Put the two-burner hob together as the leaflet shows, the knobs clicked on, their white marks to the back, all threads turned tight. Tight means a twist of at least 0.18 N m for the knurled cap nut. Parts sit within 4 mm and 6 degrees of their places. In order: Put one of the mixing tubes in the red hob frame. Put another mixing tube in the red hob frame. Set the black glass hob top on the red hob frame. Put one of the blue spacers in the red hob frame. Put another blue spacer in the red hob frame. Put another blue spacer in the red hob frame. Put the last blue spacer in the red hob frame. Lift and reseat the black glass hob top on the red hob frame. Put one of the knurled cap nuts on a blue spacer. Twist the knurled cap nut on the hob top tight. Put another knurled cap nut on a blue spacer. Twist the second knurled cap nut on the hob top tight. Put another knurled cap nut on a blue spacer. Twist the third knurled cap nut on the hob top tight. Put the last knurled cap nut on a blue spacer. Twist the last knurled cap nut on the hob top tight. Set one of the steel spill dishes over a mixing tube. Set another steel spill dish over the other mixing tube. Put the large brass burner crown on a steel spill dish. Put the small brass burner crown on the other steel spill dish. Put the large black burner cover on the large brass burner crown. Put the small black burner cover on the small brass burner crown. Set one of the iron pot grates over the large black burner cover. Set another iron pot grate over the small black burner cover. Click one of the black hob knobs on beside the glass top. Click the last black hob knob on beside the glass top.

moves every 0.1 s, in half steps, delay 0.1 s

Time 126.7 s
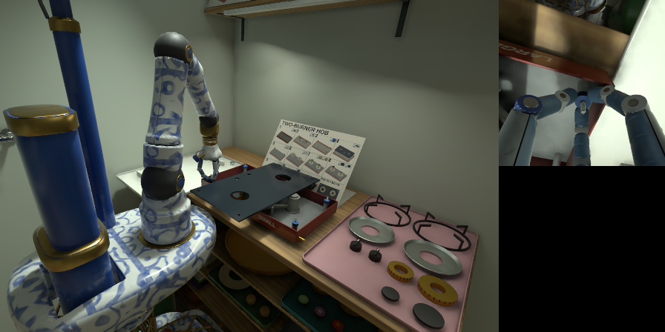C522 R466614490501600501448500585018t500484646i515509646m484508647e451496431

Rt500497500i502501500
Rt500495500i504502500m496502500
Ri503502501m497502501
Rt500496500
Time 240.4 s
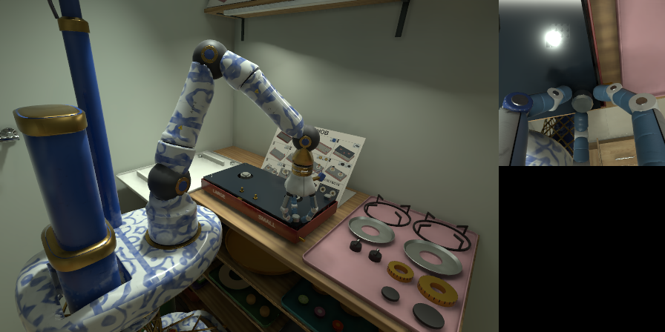C522 R542610416500600500525500403032t500477645i521513646m479512646e476499427

R500500500498392499500
R500498500499392502500
R500498500499394502500t500499500
R500500500500392500500
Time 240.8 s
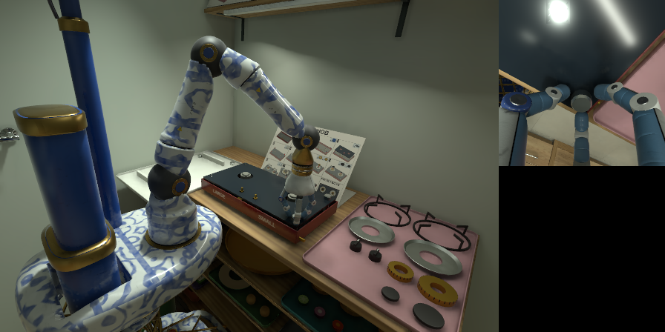C522 R542610417500600500588500453034t500475646i522513646m478512646e476498422

R500500500500392500500
R500500500499392502500
R500500500499392502500
R501500498500394500500
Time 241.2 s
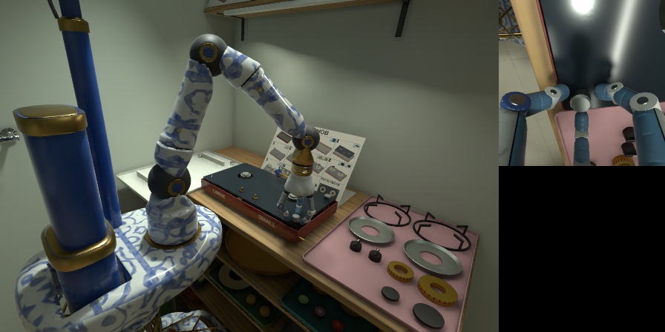C522 R542610417500600500594500535034t500475646i522513646m478512646e477498418

R500498500500394500500
R500498500498392499500
R500500500498392499500
R500500500499392502500
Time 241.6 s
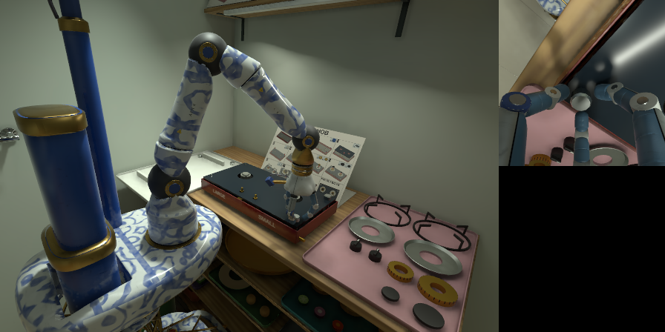C522 R542610416501600500538500593034t500475646i522513646m478512646e476497415

R502500501499392502500
R500500500498392499500
R500498500498392499500
R500498500499392502500
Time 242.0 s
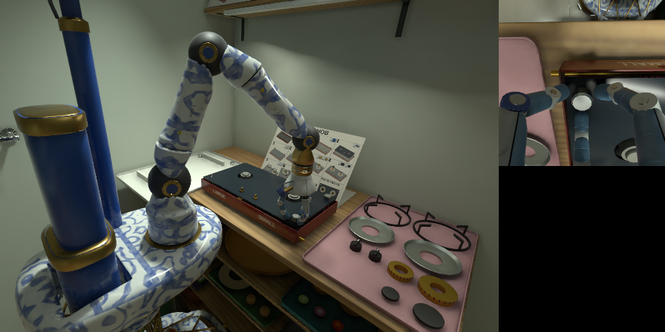C522 R542610417500600500447500585034t500475646i522513646m478512646e477497413

R500500500499392502500
R500500500500392500500t500503500i497498500m503499500
R500500500498392499500t500509500i492495500m508496500
R500500500498406499500t500511500i490494500m510494500
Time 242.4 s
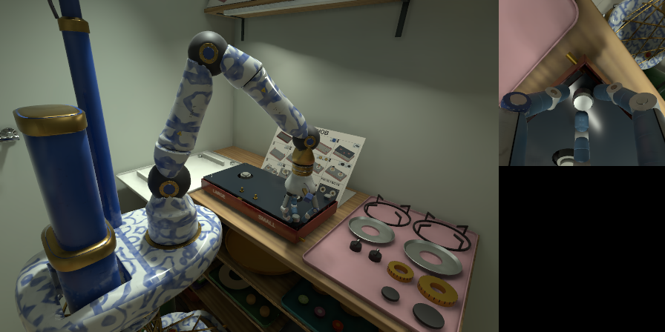C522 R542610417500600500404500528029t500478646i519511646m481511647e477497410

R500500500500448500500t500511500i491495500m509495500
R501500498500484500500t500499499i497498498m502499498
Rt500503496i492493493m509496493
Rt500508493i486489489m515492489
